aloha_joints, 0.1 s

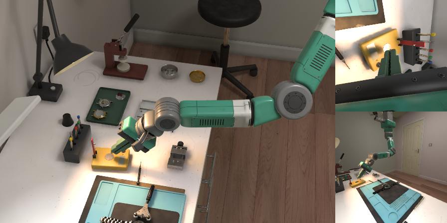R joints -69 39 64 69 -39 -45 -84, 603 316 63, 69 9 -72, 71 9 69, 2. Torso joints 286. Base. Camera 247 1316 1230, 14 -71 -69, -98 -20 1
[-1.197, 0.674, 1.110, 1.206, -0.674, -0.788, -1.459, 0.02, 0.286, 0.000, 0.000, 0.000]

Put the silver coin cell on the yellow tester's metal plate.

[-1.144, 0.691, 1.097, 1.119, -0.696, -0.733, -1.442, 0.00, 0.286, 0.000, 0.000, 0.000]
